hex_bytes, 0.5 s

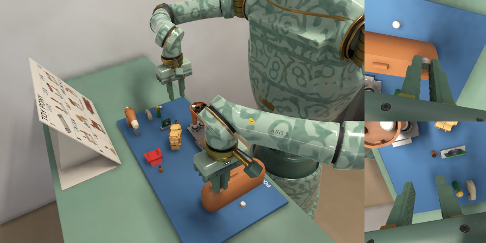R -62 526 769, 1 100 -1, -88 0 -47, 30. L 47 539 391, -1 100 0, -88 -1 -47, 12. Base. Camera 657, -5 64 76, 100 8 0

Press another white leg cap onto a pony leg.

33693BA92800800800BA23444B465D800800800FFF800800800
